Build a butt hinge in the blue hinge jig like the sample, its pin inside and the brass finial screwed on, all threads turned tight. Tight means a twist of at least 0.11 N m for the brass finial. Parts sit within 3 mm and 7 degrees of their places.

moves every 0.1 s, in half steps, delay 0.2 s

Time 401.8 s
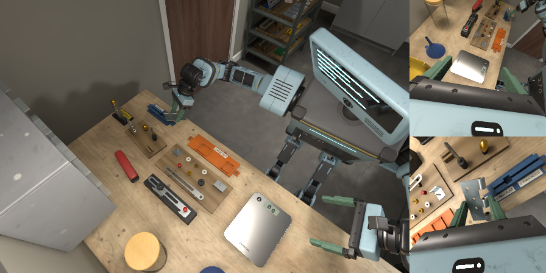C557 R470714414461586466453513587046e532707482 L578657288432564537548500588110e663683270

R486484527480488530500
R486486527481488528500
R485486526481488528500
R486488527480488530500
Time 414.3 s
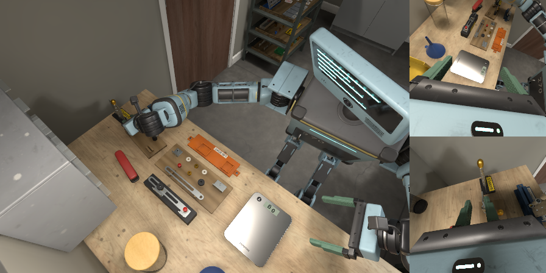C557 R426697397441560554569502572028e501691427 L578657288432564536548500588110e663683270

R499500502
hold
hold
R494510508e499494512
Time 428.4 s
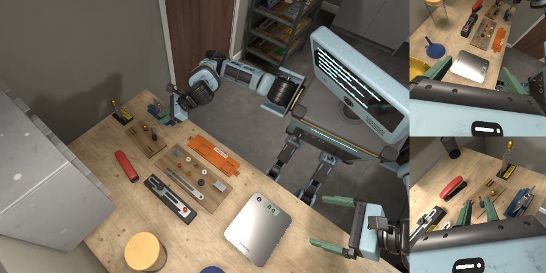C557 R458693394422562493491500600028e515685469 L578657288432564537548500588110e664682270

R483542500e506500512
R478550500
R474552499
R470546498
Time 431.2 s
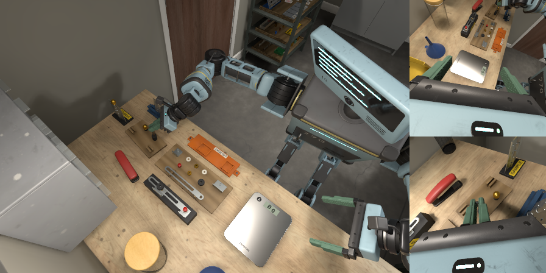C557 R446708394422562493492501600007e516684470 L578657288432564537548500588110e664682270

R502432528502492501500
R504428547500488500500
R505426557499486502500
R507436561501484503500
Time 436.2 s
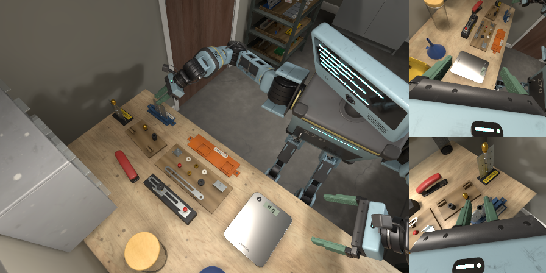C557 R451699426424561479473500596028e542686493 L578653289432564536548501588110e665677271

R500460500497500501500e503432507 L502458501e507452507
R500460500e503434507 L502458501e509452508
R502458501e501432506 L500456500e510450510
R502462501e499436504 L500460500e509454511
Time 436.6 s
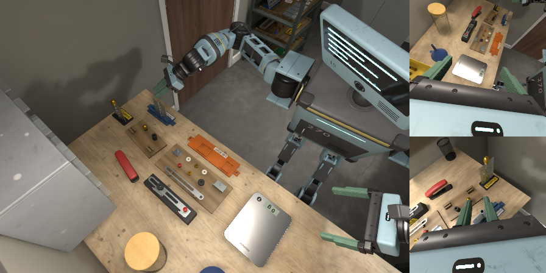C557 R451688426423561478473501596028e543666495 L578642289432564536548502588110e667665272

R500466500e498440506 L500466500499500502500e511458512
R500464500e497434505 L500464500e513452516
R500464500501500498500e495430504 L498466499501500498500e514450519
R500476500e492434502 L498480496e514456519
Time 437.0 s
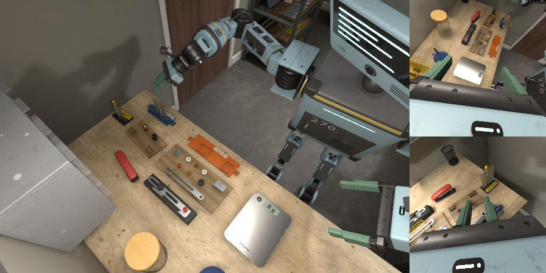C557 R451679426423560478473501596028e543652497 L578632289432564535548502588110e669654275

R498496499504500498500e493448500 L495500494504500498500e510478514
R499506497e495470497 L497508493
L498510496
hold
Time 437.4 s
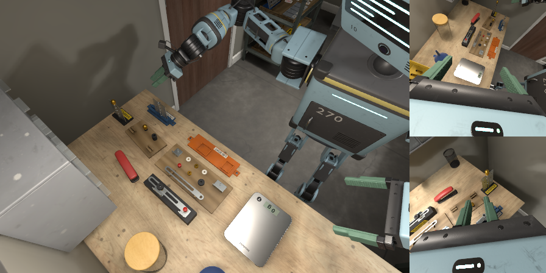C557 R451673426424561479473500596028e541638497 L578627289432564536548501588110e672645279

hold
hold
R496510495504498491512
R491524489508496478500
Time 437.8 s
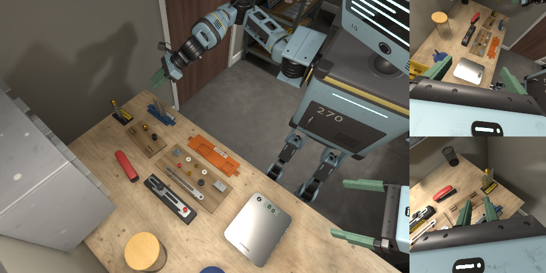C557 R451674426424562479473499596028e541637497 L578629288432564537548500588110e672646278

R485538480510496471500
R478548472513494467500
R471558465514494466500
R468562461514494466500
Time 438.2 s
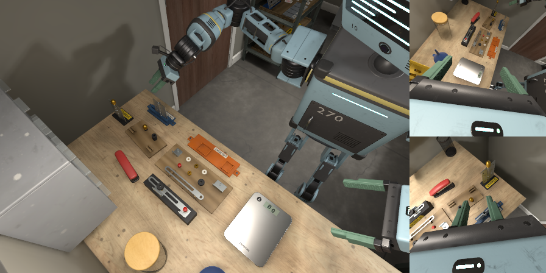C557 R449679424434572481471498596040e535638492 L578629288432564537548500588110e672645278

R468564458514494466500
R468562458513494467500
R470564462513494467500
R472566466514494466500
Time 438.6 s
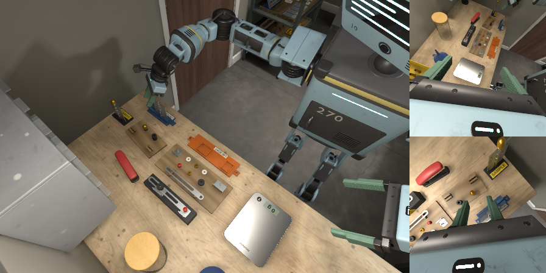C557 R442693416456589486465498594040e521646477 L578629288432564537548500588110e672645278

R479564474514494466500
R487560484513494467500
R495546494512496472500
R500530500510496478500
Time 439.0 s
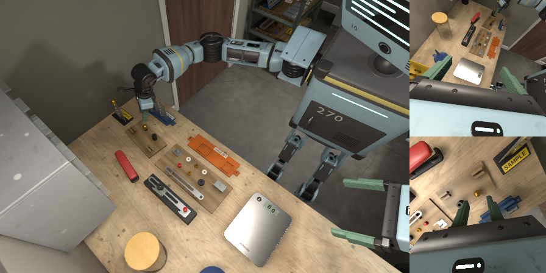C557 R437707408482598493460499592040e510657455 L578629288432564536548500588110e672645278

R503514502506498487500
hold
hold
hold
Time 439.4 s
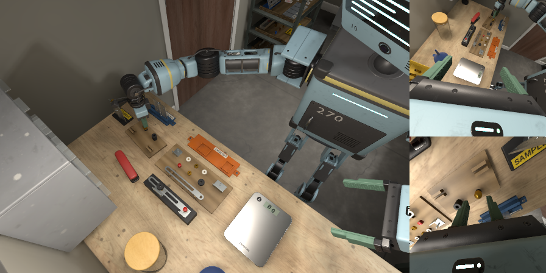C557 R437715407500600499457501590040e507660439 L578629288432564537548500588110e672645278

hold
R494516501
R489532502502500501500
R492538502
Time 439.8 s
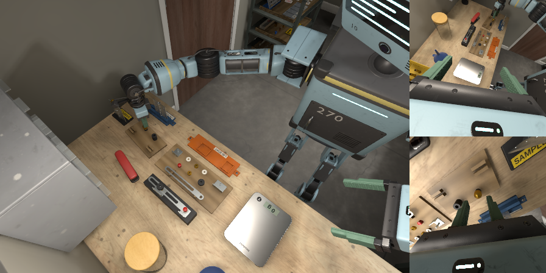C557 R437715407500600500457500590040e507661438 L578629288432564537548500588110e672645278

R498536499
R500526500
R500516500
hold
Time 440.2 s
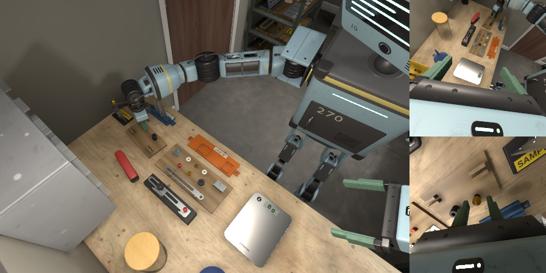C557 R436722407499600501457499590040e507663436 L578629288432564537548500588110e672645278

hold
R500500500500500500460
hold
hold
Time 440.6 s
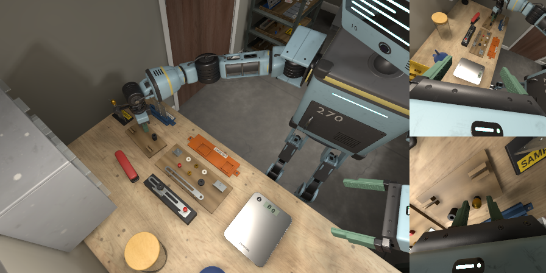C557 R436724407499600501457499590040e507664435 L578629288432564537548500588110e672645278

hold
hold
hold
R500494500
R500486500
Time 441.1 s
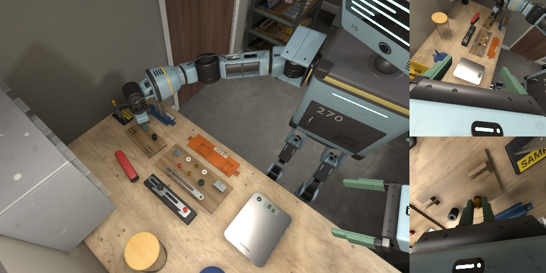C557 R436724407499600501457499590019e507664435 L578629288432564537548500588110e672645278

R500474500
R500464500500498500500
R505450506500490500500
R513438516500480500500
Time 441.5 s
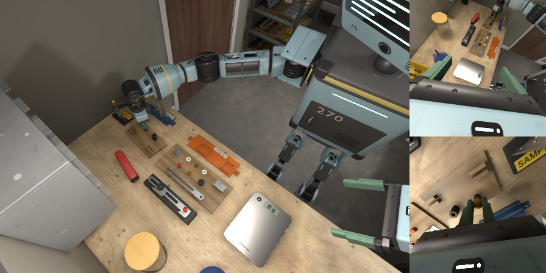C557 R436721407499600501457499590019e507663436 L578629288432564537548500588110e672645278

R526430530501470498500
R536430539501466498500
R544436549498464499500
R550444554498464499500
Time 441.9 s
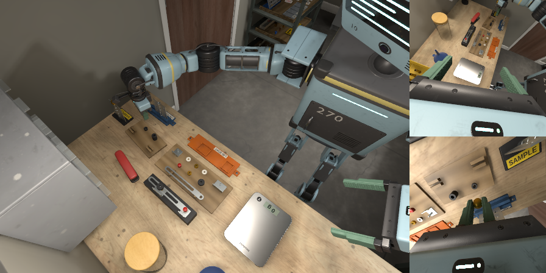C557 R440707412499600501442499581019e508658444 L578629288432564537548500588110e672645278

R550458554501464498500
R545470551501464498500
R534490535499468497500
R520504521498474499500
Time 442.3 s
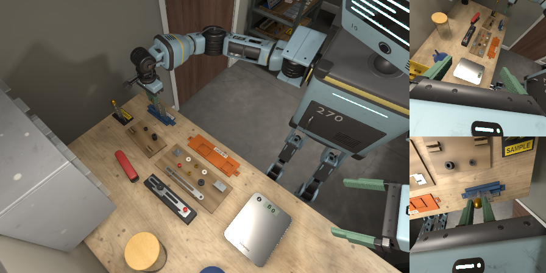C557 R450696423499600501422499563019e513652463 L578629289432564537548500588110e672645278

R509508508500486500500
R501504503500496500500
hold
hold
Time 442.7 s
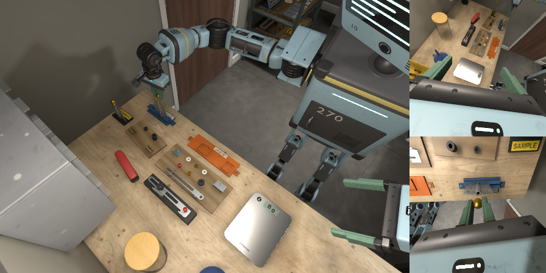C557 R454696427499600500413499550019e517649471 L578629288432564537548500588110e672645278

R495508497
R492518494498500499500
R493522495
R497520501
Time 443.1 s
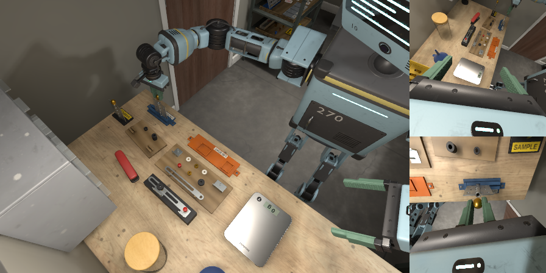C557 R453697427499600500413499550019e517649470 L578628288432564537548500588110e672645278

R500518500
R502514501
R500508500
hold
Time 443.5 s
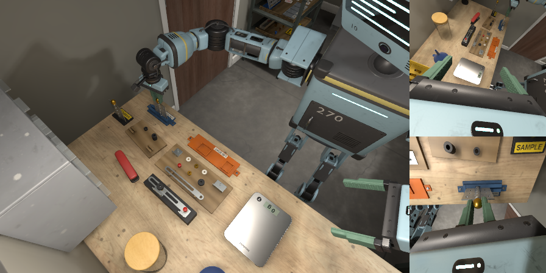C557 R452702427500600500413500550019e516650470 L578629288432564537548500588110e672645278

hold
hold
R500504500500544500500
R500504500500590500500
R500504500498606499500
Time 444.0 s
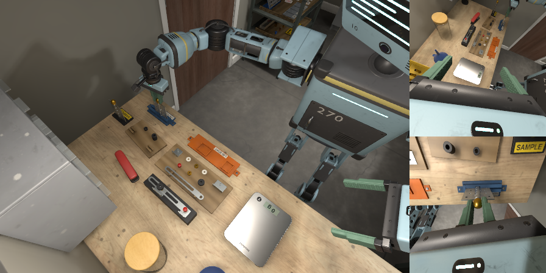C557 R452702427499600500413500550019e516650470 L578629288432564537548500588110e672645278

R500504500498606499500
R500504500498606499500
R501504498498608499500
R499504497498608499500
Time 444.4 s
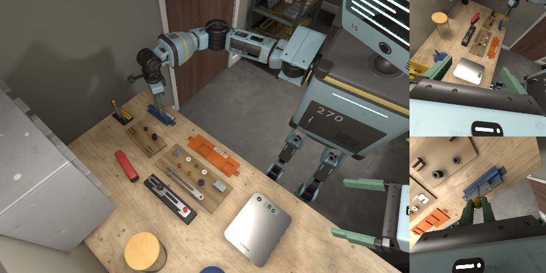C557 R452702427499600500468500595019e516650470 L578629288432564537548500588110e672645278

R499504497498608499500
R499504497498606499500
R499504497497608501500
R499502497499608502500
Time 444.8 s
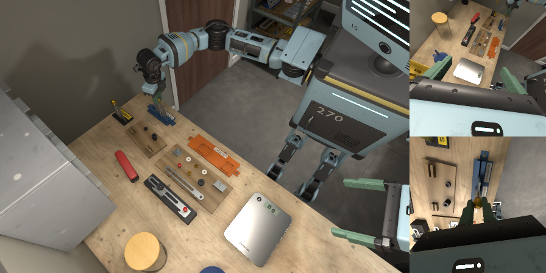C557 R452702427499600500545500589019e516650470 L578629288432564537548500588110e672645278

R499502497498608499500
R499502497497608501500
R499502497499606502500
R499502497499606502500
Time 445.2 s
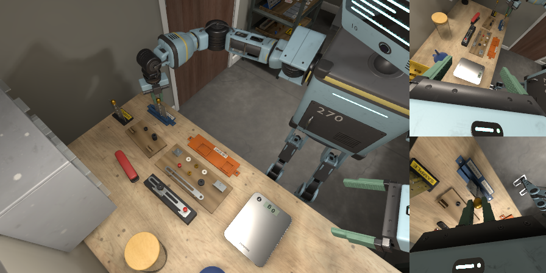C557 R452702427500600501596500529019e516650469 L578629288432564537548500588110e672645278

R498502499499600502500
R498502499499562502500
R498502499499522502500
hold
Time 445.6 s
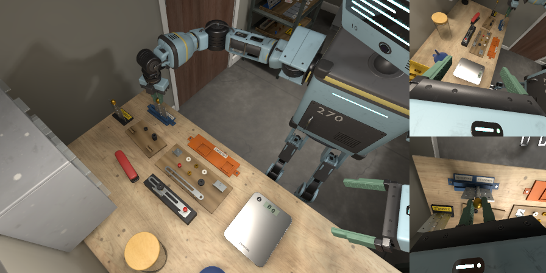C557 R453702427500600501589501453019e516650470 L578628288432564537548500588110e672645278

hold
R498502499500500500510
hold
hold
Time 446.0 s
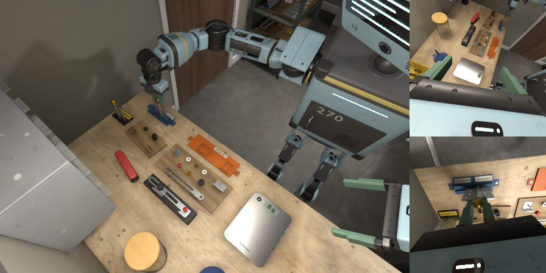C557 R453702427500600501583501445019e516650470 L578628288432564537548500588110e672645278

hold
R500500500500492500500
R500500500500454500500
R500500500500414500500
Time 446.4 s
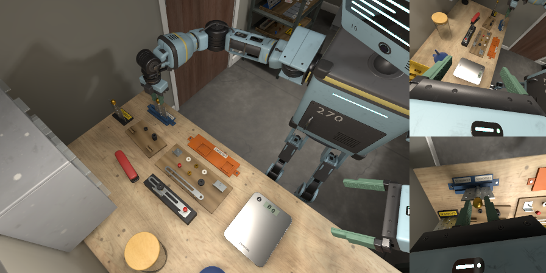C557 R452702427500600501583501445029e516650469 L578629288432564537548500588110e672645278

R500500500500394500500
R500500500500390500500
R500500500500390500500
R500500500500392500500
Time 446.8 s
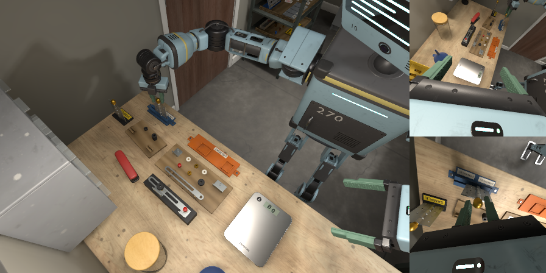C557 R452702427500600500600500496029e516650469 L578629288432564537548500588110e672645278

R500498500499392502500
R500498500499392502500
R500500500502392501500
R500500500502390501500
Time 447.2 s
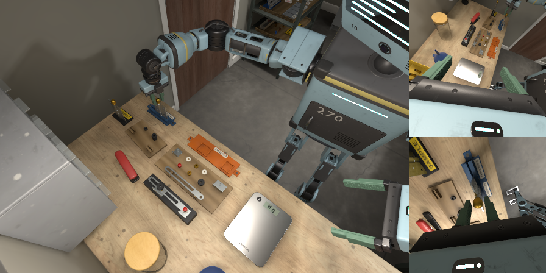C557 R452702426499600500571501571029e516650470 L578629288432564537548500588110e672645278

R500500500500390500500
R500500500500392500500
R500500500502392501500
R500500500502392501500
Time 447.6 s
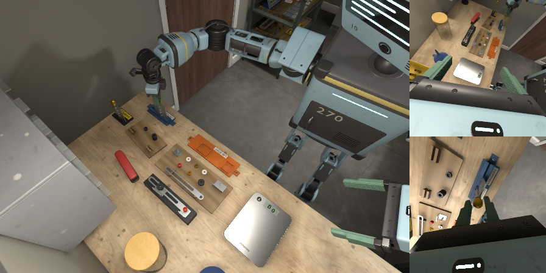C557 R452702426499600500497500600029e516650470 L578629288432564537548500588110e672645278

R500500500500390500500
R500500500500390500500
R500500500500390500500
R500498500500392500500
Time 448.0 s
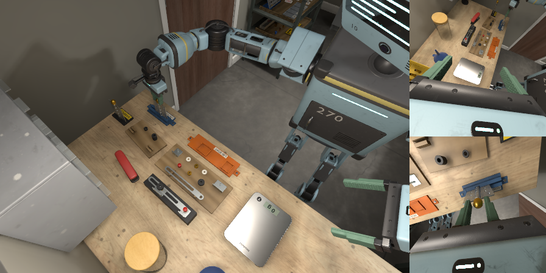C557 R452702426499600500425500566029e516650470 L578629288432564537548500588110e672645278

R500498500500392500500
R500500500500390500500
R500500500500392500500
R500500500500390500500
